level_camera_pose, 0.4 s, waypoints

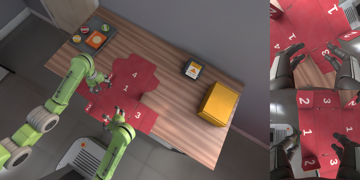R -71 851 104, -27 88 38, 55 -18 81, 100, tips 19 -58 147, 18 58 147, -18 58 147, -18 -58 146. L -140 830 280, 21 97 -11, -87 13 -47, 61, tips 19 41 146, 18 -37 147, -18 -37 147, -18 37 146. Base. Camera 947, 7 95 31, 100 -7 0
R482713276473588538555482581100t500500500i500500500m500500500r500500500 L465708320521597489413513453061t500500500i500500500m500500500r500500500 B500500500

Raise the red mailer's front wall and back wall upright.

R475715278477586545557474578100 L469708329516599498404515475047t500492500i500508500m500508500r500492500
